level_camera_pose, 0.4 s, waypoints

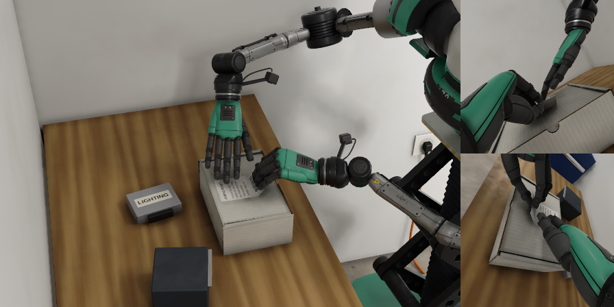R -3 1048 1342, 0 100 2, -6 3 -100, 29, tips 55 104 74, 27 144 97, 4 151 104, -18 145 98, -40 123 85. L 56 1021 1241, -72 66 21, 68 73 2, 0, tips 14 -41 123, 19 -52 125, 2 -50 125, -12 -47 120, -27 -49 110. Base. Camera 1133, -1 61 79, 100 1 0
R499762586500600502494503400029t500500500i500500500m500500500r500500500l500500500 L514755560428566521568573502000t500500500i500500500m500500500r500500500l500500500 B500500500

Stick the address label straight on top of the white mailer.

R505762589501600503494503400029i501500500m500502498 Lt503476489i500516493m503511494r500500499l499500500
